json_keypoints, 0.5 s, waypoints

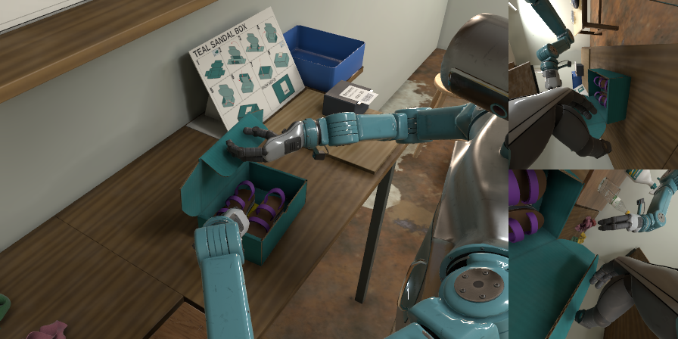R 559 -102 236, 100 -7 -6, 7 100 1, 56, tips 15 11 124, 21 81 125, 4 82 125. L 519 116 159, 70 -19 -69, 26 97 0, 56, tips 15 -11 125, 21 -82 126, 4 -82 126. Base. Camera 163 682 853, 33 -71 -62, -91 -42 -1
{"right": {"points": [439.4, -93.5, 243.4, 556.2, -139.6, 235.9, 561.5, -64.2, 236.4], "thumb": [15.1, 11.4, 124.1], "index": [20.7, 81.4, 125.3], "middle": [3.9, 82.5, 125.1]}, "left": {"points": [436.0, 138.4, 242.4, 529.3, 152.1, 159.1, 509.5, 79.0, 159.4], "thumb": [14.8, -11.4, 124.7], "index": [21.3, -82.0, 125.6], "middle": [4.1, -82.4, 125.6]}, "base": [0.0, 0.0, 0.000]}

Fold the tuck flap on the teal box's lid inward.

{"right": {"points": [447.8, -94.1, 229.0, 564.3, -140.9, 220.6, 570.1, -65.7, 220.2], "thumb": [15.2, 11.5, 124.1], "index": [23.1, 81.6, 125.4], "middle": [3.9, 82.7, 125.2]}, "left": {"points": [437.3, 138.3, 241.7, 530.6, 152.3, 158.3, 510.7, 78.7, 158.6], "thumb": [14.9, -11.1, 124.7], "index": [21.5, -82.3, 125.6], "middle": [4.1, -82.4, 125.7]}}
